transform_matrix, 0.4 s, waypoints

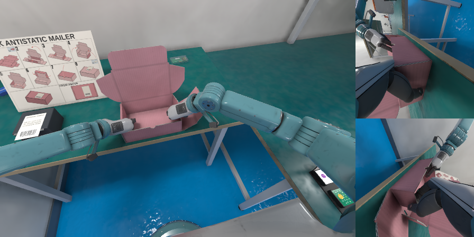R 545 -119 51, 57 -11 -82, 6 99 -9, 0, tips 15 38 124, 21 50 125, 5 51 124. L 572 100 25, 72 4 -69, -2 100 3, 8, tips 16 -31 123, 22 -55 125, 5 -55 124. Base. Head -14 52. Camera 143 -19 547, 60 -15 -78, -25 -97 0
right matrix: -0.822 0.060 0.567 0.545 -0.003 0.994 -0.111 -0.119 -0.570 -0.093 -0.816 0.051; gripper: 0.000; thumb: 0.015 0.038 0.124; index: 0.021 0.050 0.125; middle: 0.005 0.051 0.124
left matrix: -0.689 -0.025 0.724 0.572 0.002 0.999 0.037 0.100 -0.725 0.027 -0.688 0.025; gripper: 0.008; thumb: 0.016 -0.031 0.123; index: 0.022 -0.055 0.125; middle: 0.005 -0.055 0.124
base: 0.000 0.000 0.000
head: -0.251 0.901

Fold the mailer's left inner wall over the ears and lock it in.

right matrix: -0.821 0.061 0.568 0.545 -0.004 0.994 -0.112 -0.119 -0.571 -0.095 -0.816 0.051; thumb: 0.016 0.038 0.124
left matrix: -0.670 -0.061 0.740 0.572 0.000 0.997 0.083 0.103 -0.742 0.055 -0.668 0.020; thumb: 0.015 -0.029 0.125; index: 0.021 -0.052 0.126; middle: 0.004 -0.054 0.126
